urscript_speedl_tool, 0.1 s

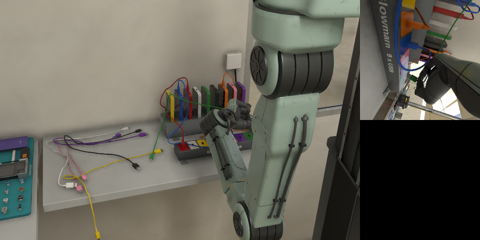R 249 674 1248, 87 38 32, -32 -8 95, 0, tips 23 48 130, 26 62 131, 8 54 75, -14 52 67. Camera 1612, 0 47 88, 100 1 0

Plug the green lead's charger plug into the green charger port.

speedl(in_tool([0.002, -0.008, -0.004, 0.73, -0.10, 0.05]), a=5)
rq_move(255)
set_thumb([0.002, 0.016, -0.007])
set_index([0.000, 0.000, 0.000])
set_middle([0.000, 0.000, 0.000])
set_ring([0.000, 0.000, 0.000])
